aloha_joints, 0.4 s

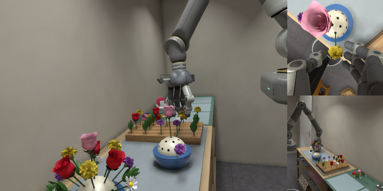R joints -2 22 -6 126 7 44 24, 462 20 212, -7 16 -98, 58 -80 -17, 44, tips 0 -34 176, 30 31 178, 0 33 178, -30 32 178. Torso joints 865. Base. Camera 321 837 426, 35 -92 -16, -94 -34 -9
[-0.032, 0.378, -0.104, 2.204, 0.124, 0.775, 0.411, 0.29, 0.000, -0.034, 0.176, 0.030, 0.031, 0.178, 0.000, 0.033, 0.178, -0.030, 0.032, 0.178, 0.865, 0.000, 0.000, 0.000]

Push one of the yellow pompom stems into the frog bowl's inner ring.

[-0.032, 0.374, -0.105, 2.204, 0.120, 0.781, 0.410, 0.22, 0.000, -0.026, 0.177, 0.030, 0.024, 0.179, 0.000, 0.024, 0.178, -0.030, 0.025, 0.179, 0.865, 0.000, 0.000, 0.000]
